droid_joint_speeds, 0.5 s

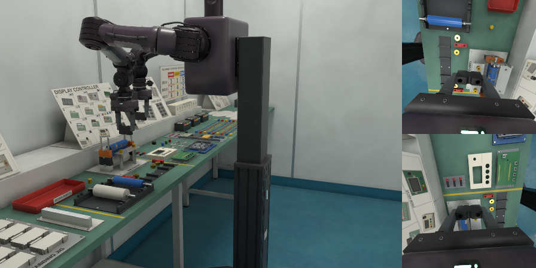R joints 103 36 -115 97 -71 8 60, 499 -176 230, 0 1 -100, -100 0 0, 57. L joints 98 18 -111 100 -71 4 81, 441 41 210, 1 0 -100, 100 0 1, 57. Torso joints 852. Base. Camera -420 1302 525, 37 -90 -22, -93 -38 -1

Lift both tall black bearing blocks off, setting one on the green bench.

[0.01, 0.06, 0.00, 0.04, -0.01, -0.01, -0.02, 0.57, -0.37, -0.23, -0.21, -0.11, 0.26, -0.35, 0.12, 0.57, -0.002, 0.000, 0.000, 0.000]
